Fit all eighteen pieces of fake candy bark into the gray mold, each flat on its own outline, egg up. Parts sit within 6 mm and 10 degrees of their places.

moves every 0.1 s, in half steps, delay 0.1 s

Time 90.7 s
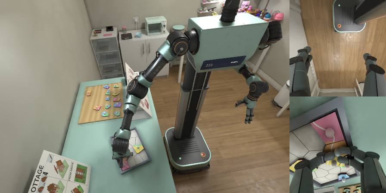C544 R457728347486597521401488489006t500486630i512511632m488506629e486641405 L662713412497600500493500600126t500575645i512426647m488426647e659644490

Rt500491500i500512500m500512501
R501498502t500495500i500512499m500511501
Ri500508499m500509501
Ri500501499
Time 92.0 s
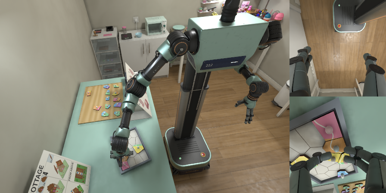C544 R456725347486597521401488489026t500478630i512521631m488521631e483640406 L662712412497600500493500600126t500575645i512426647m488426647e659644490

R441480559487478490500
R422492576483470486500
R409498586481468482500
R410500584483468481500
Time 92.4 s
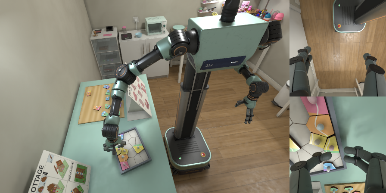C544 R443721359491599510404494474026t500478630i512521631m488521631e470624417 L662712412497600500493500600126t500575645i512426647m488426647e659644490

R425498567487474486500
R452498544490482491500
R477498521
R493498510498496496500
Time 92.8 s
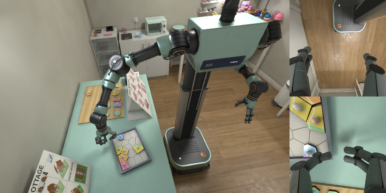C544 R430721371499600500409499458026t500478630i512521631m488521631e464610421 L662712412497600500493500600126t500575645i512426647m488426647e659644490

hold
R503498501500500500500
hold
hold
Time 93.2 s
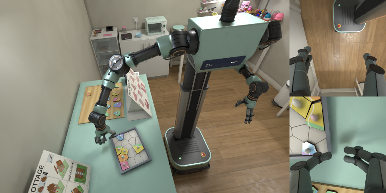C544 R429721372500600500409500458026t500478630i512521631m488521631e464610421 L662712412497600500493500600126t500575645i512426647m488426647e659644490

hold
B497499493
B491497481
B483495465
B477493452
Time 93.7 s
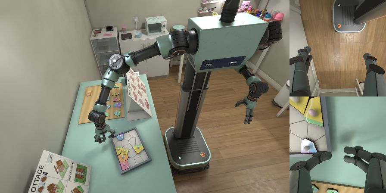C544 R428721374500600500409500459026t500478630i512521631m488521631e462610425 L661713411497600500494500600126t500575645i512426647m488426647e660644490

B471492439
B467491431
B464491426
B463490423
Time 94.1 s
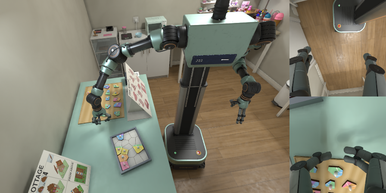C544 R413721415500600500403500475026t500478630i512521631m488521631e456610458 L650712412497600501512500599126t500575645i512426647m488426647e662644490

B464491425
B467491429
B471492437
B475493447
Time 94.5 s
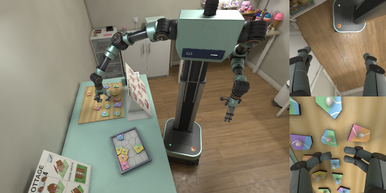C544 R406721469500600500400500496026t500478630i512521631m488521631e457610501 L636712416497600501532500595126t500575645i512426647m488426647e664644489

B481495461
B488497476
hold
hold
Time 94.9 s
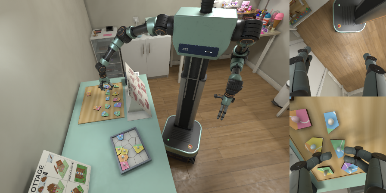C544 R407721500500600500400500508026t500478630i512521631m488521631e461610526 L629712420497600501544500590126t500575645i512426647m488426647e666644489

hold
hold
hold
hold
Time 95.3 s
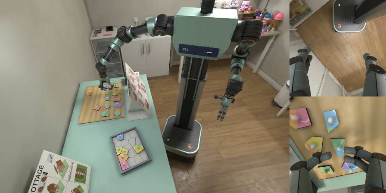C544 R407721499500600500400500508026t500478630i512521631m488521631e461610526 L629713419497600502544500590126t500575645i512426647m488426647e666644489

hold
hold
hold
R497506503t500501500i500498500m500498500
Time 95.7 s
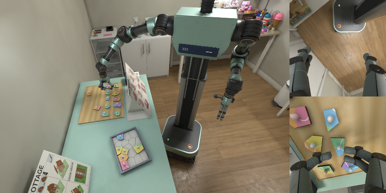C544 R407721500500600500400500508026t500478630i512521631m488521631e461610526 L629712420497600501544500590126t500575645i512426647m488426647e666644489

R493516510t500505500i500495500m500495500
R496530511i500495500
R498536505t500504500i500495500m500495500
R501532502t500503500i500495500m500495500
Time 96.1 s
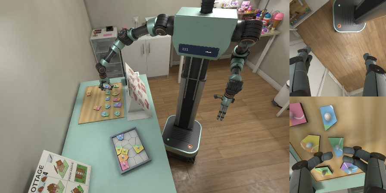C544 R406723501500600500400500508021t500480630i512519631m488518631e463616525 L629713419497600502544500590126t500575645i512426647m488426647e666644489

R502522499t500503500i500495500m500495500
Rt500503500i500495500m500495500
R504502498t500504500i500495500m500495500
Rt500504500i500495500m500495500
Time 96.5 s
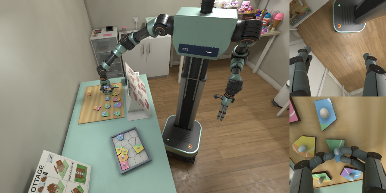C544 R406730501500600500400500508010t500485630i512512631m488512631e466623522 L629712419497600502544500590126t500575645i512426647m488426647e666644489

Rt500499500i500500499m500495500
Ri500500499m500495500
Rt500502498i500497498m500500499
Rt500504498m500500499
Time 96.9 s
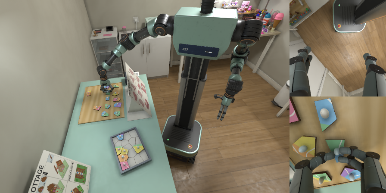C544 R406729501500600500400500508006t500485630i512511631m488506631e466623522 L629712419497600502544500590126t500575645i512426647m488426647e666644489

Ri500496499
R500490500t500504498m500499499
R500480500
R502464490i500495498
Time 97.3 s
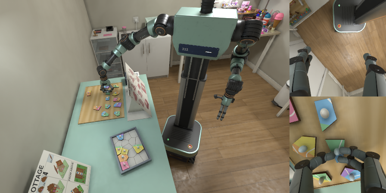C544 R406730501500600500400500508005t500486630i512511631m488506630e466623523 L629712419497600502544500590126t500575645i512426647m488426647e666644489

R506450475500498500500
R510446449
R514454424500498500500
R518458398500498500500
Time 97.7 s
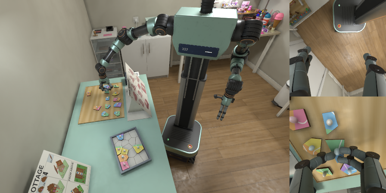C544 R406722498500600500400500507005t500486630i512511631m488506629e462612525 L629712419497600502544500590126t500575645i512426647m488426647e666644489

R522460377499496498500
R522462368499496498500
R525464369500496500500
R526466366
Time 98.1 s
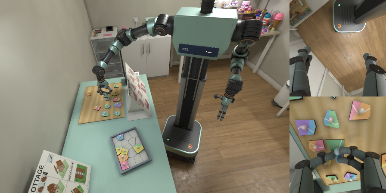C544 R410713473500600500400500505005t500486630i512511631m488506629e461615520 L629712419497600502544500590126t500575645i512426647m488426647e666644489

R527468365498496501500
R532470365498496501500
R535470366500496500500
R536472370500496500500
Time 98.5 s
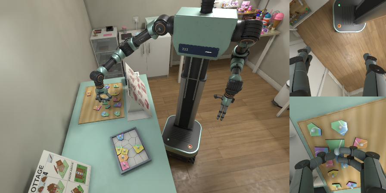C544 R414707449500600500400500503005t500486630i512511631m488506629e464631506 L629712419497600502544500590126t500575645i512426647m488426647e666644489

R539472371500496500500
R546474372500496500500
R550474372501494502500
R557478378
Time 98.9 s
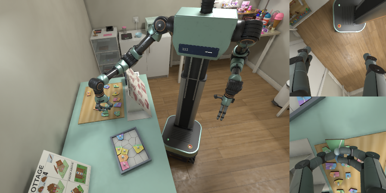C544 R423702419501600500400501500005t500486630i512511631m488506629e471641482 L629712419497600502544500590126t500575645i512426647m488426647e666644489

R565482381498496501500
R576490385498496501500
R583496395498494501500
R596508405
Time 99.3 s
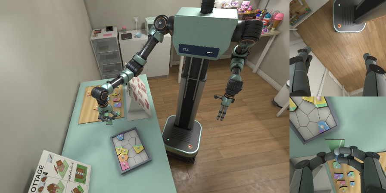C544 R433698396500600500400500497005t500486630i512511631m488506629e480643459 L629713419497600502544500590126t500575645i512426647m488426647e666644489

R607524420500496500500
R614542441501494502500
R618556460
R609566484498496501500
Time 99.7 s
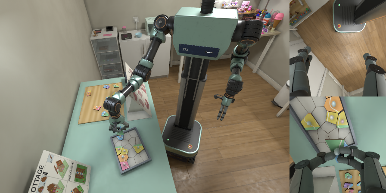C544 R456703376500600500400500493005t500486630i512511631m488506629e494644446 L629713419497600502544500590126t500575645i512426647m488426647e666644489

R595568501
R573560511499496498500
R549540511
R526524508
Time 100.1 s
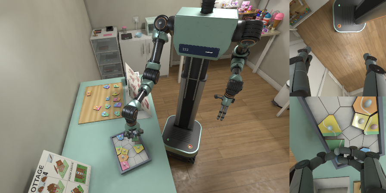C544 R474715374499600500400499491005t500486630i512511631m488506629e507650447 L629713419497600502544500590126t500575645i512426647m488426647e666644489

R512510503
hold
hold
hold
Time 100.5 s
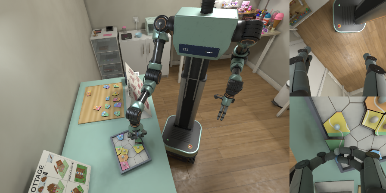C544 R479720375500600500401500490005t500486630i512511631m488506629e510652448 L629713419497600502544500590126t500575645i512426647m488426647e666644489

hold
R499498503
R497498503
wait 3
R502512504500504500500
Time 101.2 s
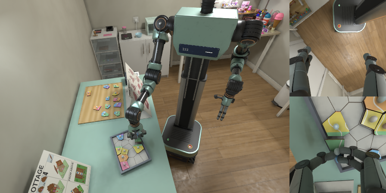C544 R479720375500600500401500490005t500486630i512511631m488506629e509652448 L629713419497600502544500590126t500575645i512426647m488426647e666644489

R503524503500506500500
R503528503
R503520501
R501510502500502500500
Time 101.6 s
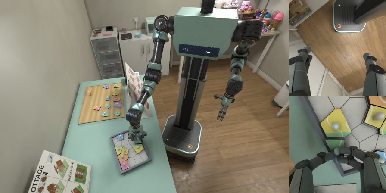C544 R479725375500600500400500492005t500486630i512511631m488506629e509651448 L629713419497600502544500590126t500575645i512426647m488426647e666644489

hold
hold
hold
R499500503
R498504501
